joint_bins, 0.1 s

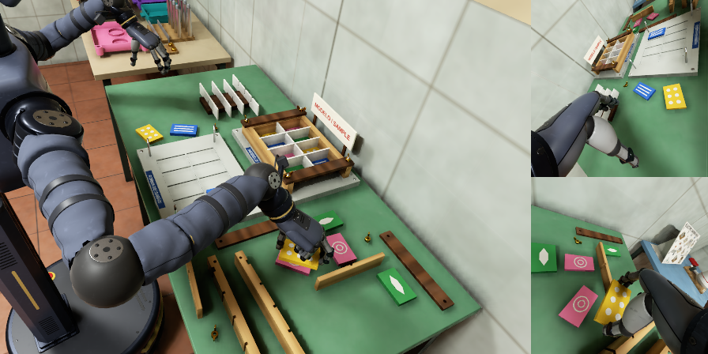R joints 67 95 -73 110 54 -71 76, 444 -566 115, 0 0 -100, 61 -79 0, 82, tips 15 -1 125, 24 96 126, 6 96 125, -10 43 56, -22 42 51. L joints 35 58 -14 117 87 -87 -16, 460 270 173, 0 0 -100, -58 82 0, 96, tips 15 12 123, 21 -106 124, 4 -106 125, -13 -107 122, -28 -104 102. Torso joints 657. Base. Camera 37 -884 801, 48 55 -68, 80 -59 9

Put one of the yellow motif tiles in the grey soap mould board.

129 124 132 137 128 122 128 177 128 128 128 128 128 128 128 128 128 128 128 128 128 128 128 128 128 128 128 128 128 128 255 128 128 128 128 128 128 128 128 128 128 128 128 128 128 128 128 128 128 128
